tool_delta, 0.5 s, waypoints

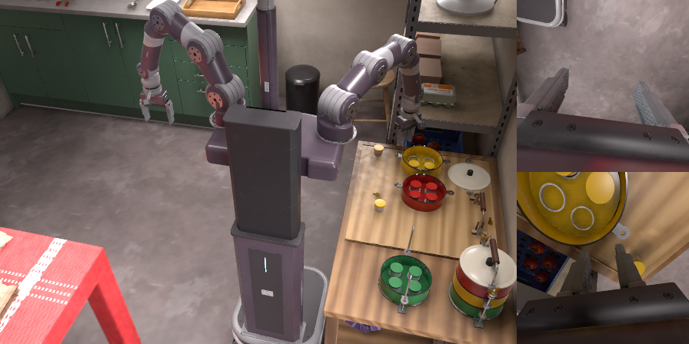R 535 1283 1600, 0 100 0, -86 0 -51, 37. L -452 1129 1607, 0 100 0, -96 0 27, 94. Base. Camera 1396, -3 67 75, 100 5 0

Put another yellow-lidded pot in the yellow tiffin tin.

R421559529500500495523 L500501501500500500500 B500500500
